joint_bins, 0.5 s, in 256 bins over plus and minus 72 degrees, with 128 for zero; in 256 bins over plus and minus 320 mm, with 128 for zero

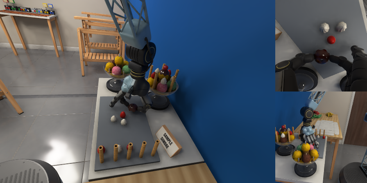R joints 18 54 21 100 -32 33 -108, 739 -38 40, 1 -1 -100, -64 76 -1, 44, tips 0 -33 158, 30 102 174, 0 34 160, -30 102 174. Torso joints 561. Camera 508 -415 462, 44 68 -59, 88 -46 12

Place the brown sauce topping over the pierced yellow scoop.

129 121 132 130 131 133 127 49 128 128 128 128 128 128 128 128 128 128 128 128 128
